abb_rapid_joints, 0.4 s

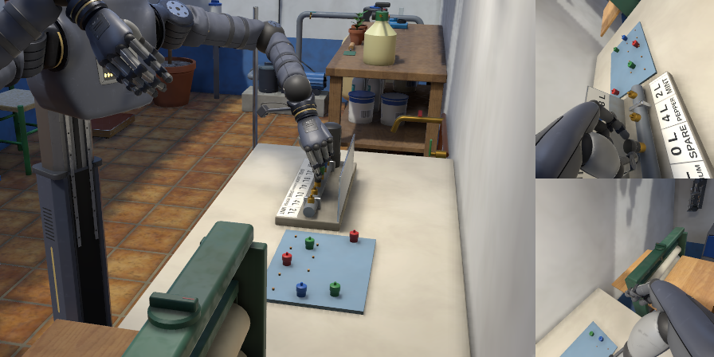R joints 69 62 -31 124 -115 91 -74, 527 -252 449, 43 61 -67, 76 -65 -11, 96, tips 15 -12 123, 21 106 124, 4 106 125, -13 107 122, -28 104 102. L joints 53 73 -74 115 54 -38 2, 500 297 91, 21 18 -96, -70 71 -2, 11, tips 15 -29 123, 16 -65 125, 7 -45 63, -10 -43 56, -22 -42 51. Torso joints 784. Base. Camera 1359 -1049 696, -56 74 -36, 80 61 1
T_ROB_R: MoveAbsJ [68.9,61.9,-30.7,123.7,-115.2,91.1,-73.7], vmax, fine, tool0;
T_ROB_R: g_MoveTo 96.0;
T_ROB_R: Set_thumb [14.9,-12.0,123.1];
T_ROB_R: Set_index [21.1,105.6,124.2];
T_ROB_R: Set_middle [3.9,106.3,125.3];
T_ROB_R: Set_ring [-12.5,106.7,121.6];
T_ROB_R: Set_little [-28.2,104.4,102.2];
T_ROB_L: MoveAbsJ [52.7,73.4,-74.4,115.1,54.3,-37.8,1.9], vmax, fine, tool0;
T_ROB_L: g_MoveTo 11.3;
T_ROB_L: Set_thumb [15.4,-29.0,123.4];
T_ROB_L: Set_index [15.9,-65.2,124.7];
T_ROB_L: Set_middle [6.9,-45.3,62.7];
T_ROB_L: Set_ring [-10.1,-43.2,55.8];
T_ROB_L: Set_little [-22.1,-42.3,50.8];
Set_torso [784.1];
Set_base [0.0,0.0,0.0];

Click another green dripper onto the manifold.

T_ROB_L: MoveAbsJ [52.7,73.4,-74.4,115.1,54.3,-37.9,1.9], vmax, fine, tool0;
T_ROB_L: g_MoveTo 19.8;
T_ROB_L: Set_thumb [14.4,-22.2,124.4];
T_ROB_L: Set_index [14.9,-70.2,125.7];
T_ROB_L: Set_middle [5.9,-44.0,72.9];
T_ROB_L: Set_ring [-10.0,-41.7,62.6];
T_ROB_L: Set_little [-21.5,-39.3,55.3];
Set_base [0.1,0.0,0.0];
